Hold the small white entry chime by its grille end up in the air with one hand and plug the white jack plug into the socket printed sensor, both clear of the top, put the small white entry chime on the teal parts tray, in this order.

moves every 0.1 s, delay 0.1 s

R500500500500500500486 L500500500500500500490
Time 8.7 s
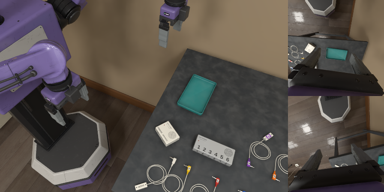C555 R446639338500600500553500585094e386572281 L523621402500600500553500585094e476578470

R504503497500504500500 L500505492500501500500
R510509492500511500485 L501513480500503500500
R517516486500520500500 L501524463500507500500
R523522480500528500485 L502534449500510500500
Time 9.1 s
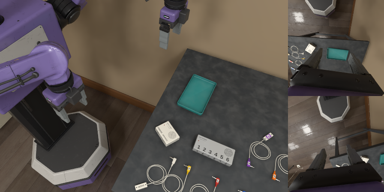C555 R449641336500600500560500580065e387573281 L523624397500600500555500583084e478577467

R528526476500533500500 L503541438500512500500e522504454
R530527475500536500490 L502545433500513500500e523508448
R530528475500537500500 L502546432499513500500e523513444
R530528475500538499490 L502546431499514499500e520516442
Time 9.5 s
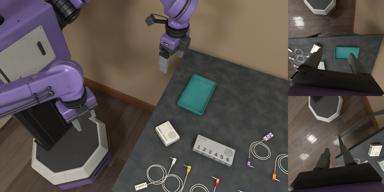C555 R458649329499600500585500552040e392577280 L524637378499600501566499575084e485578451

R530528475500538499500 L502546431499514499500
R530527475499538499500 L501546431499514499500
R530528474499537499500 L501548431499513500500
R531528474499537500500 L501549432499513500500
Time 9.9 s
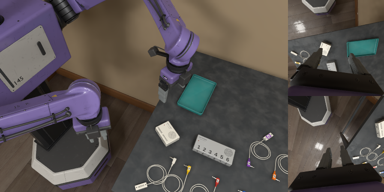C555 R467658321500600500599500514030e397582281 L525651356500600501576499565084e490585431

R531528475500537499500 L502553439498513499500e503538440
R531527475500538499500 L501558447498513499500e501543447
R527525478500534499500 L501556462498512499500
R523521481500529499500 L500549478499509499500
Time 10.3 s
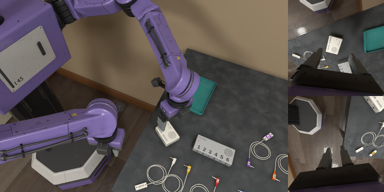C555 R477667313500600500596500473030e403588282 L525669339499600501584500554084e490597413

R517516486500522500500 L500536491
R513512490500516500500 L500525497
R508507494500510500500 L500515499
R505505496 L500509500
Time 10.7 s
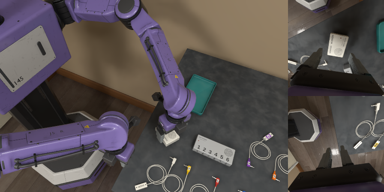C555 R482671309499600500589501454030e406591283 L525679336500600500587500550084e490602409

R503503497500503499500
L500502500
hold
hold
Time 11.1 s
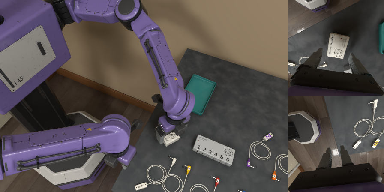C555 R483672308500600500587500452030e407592283 L525680336500600500587500550084e490603409

hold
L501511500500501500500
L501520500
L501524500
L501520500500500500488
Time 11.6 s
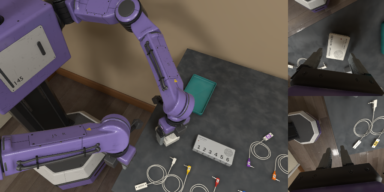C555 R483672308500600500587500452030e407592283 L526684336500600500587500549084e490605408

L501513500
L500508500500500500500
hold
hold
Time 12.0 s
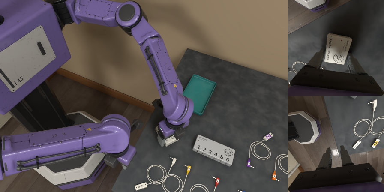C555 R483672308500600500587500452030e407592283 L526688336500600500587500549072e490607408

L500501500
L500500500500500500460
L500500500500500500460
L500500500500500500490
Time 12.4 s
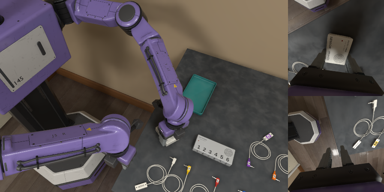C555 R483672308500600500587500452030e407592283 L526688336500600500587500549060e490607408

L500500500500500500490
L500500500500500500490
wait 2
R500500500500500500470 L500491502e502498506
L500482505500498500500
L500473508502489502500
L500470510505478504500
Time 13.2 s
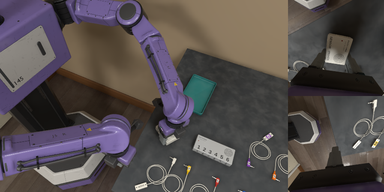C555 R483672308500600500587500452000e407592283 L526684337500600500586500552060e491605410

L499472512507468506500
L499474512508463508500
L499478514508461509500
L499480516507461510500
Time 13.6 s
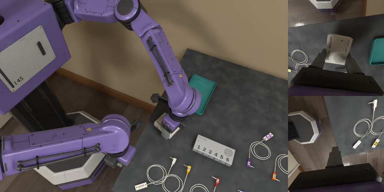C555 R483672308500600500587500452000e407592283 L526676341491599506561500579060e489601408

L499483518506461511500e502499506
L499485520505461511500
L499488520503461512500
L500490521502461512500
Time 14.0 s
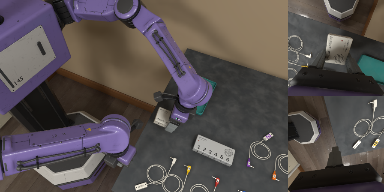C555 R483672308500600500587500452000e407592283 L526671347477597505523500597060e490600411

L500492521501461512500
L501493521500461512500
L501494521498461512500
L501495520497460512500e507493543
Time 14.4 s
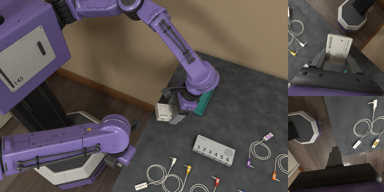C555 R483672308500600500587500452000e407592283 L526669353466594495486500599060e492598417

L502495520496460512500e506494547
L503495519495461511500
L504495519493461510500
L504495518492462509500
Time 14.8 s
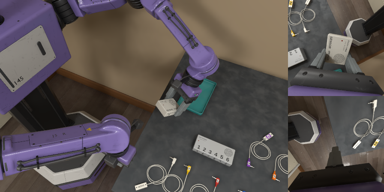C555 R483672308500600500587500452000e407592283 L527667360462588472441500581060e494595435

L504495516493467508500
L503496514494473506500
L503497510496482504500
R502500500499500500500 L502498507497488502500
